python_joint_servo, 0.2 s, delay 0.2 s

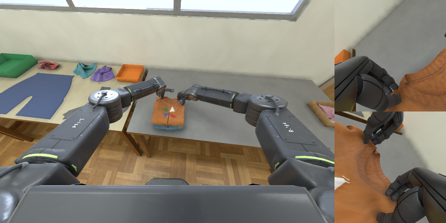R joints 71 26 -100 69 55 -34 38, 631 -96 866, 0 0 -100, 91 42 0, 30, tips 13 18 104, 18 61 105, 3 61 105, -10 61 102, -24 63 92. L joints 71 5 -96 44 55 -49 55, 672 35 875, -8 0 -100, -100 1 8, 7, tips 13 -29 105, 18 -48 106, 4 -49 105, -10 -47 103, -23 -49 92. Torso joints 802. Base. Head 0 54. Camera 128 -1 1461, 58 0 -82, 0 -100 0
right.servo_j([1.236, 0.460, -1.741, 1.211, 0.967, -0.601, 0.662])
right.gripper.move(0.030)
right.move_thumb(0.013, 0.018, 0.104)
right.move_index(0.018, 0.061, 0.105)
right.move_middle(0.003, 0.061, 0.105)
right.move_ring(-0.010, 0.061, 0.102)
right.move_little(-0.024, 0.063, 0.092)
left.servo_j([1.242, 0.085, -1.681, 0.764, 0.952, -0.852, 0.961])
left.gripper.move(0.007)
left.move_thumb(0.013, -0.029, 0.105)
left.move_index(0.018, -0.048, 0.106)
left.move_middle(0.004, -0.049, 0.105)
left.move_ring(-0.010, -0.047, 0.103)
left.move_little(-0.023, -0.049, 0.092)
torso.move(0.802)
base.move(0.000, 0.000, 0.000)
head.move(0.001, 0.951)

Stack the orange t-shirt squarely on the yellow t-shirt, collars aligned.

right.servo_j([1.229, 0.454, -1.741, 1.201, 0.964, -0.595, 0.661])
left.servo_j([1.241, 0.085, -1.680, 0.764, 0.952, -0.853, 0.962])
left.gripper.move(0.000)
left.move_thumb(0.013, -0.036, 0.105)
left.move_index(0.018, -0.038, 0.104)
left.move_middle(0.004, -0.040, 0.106)
left.move_ring(-0.010, -0.038, 0.102)
left.move_little(-0.023, -0.041, 0.092)
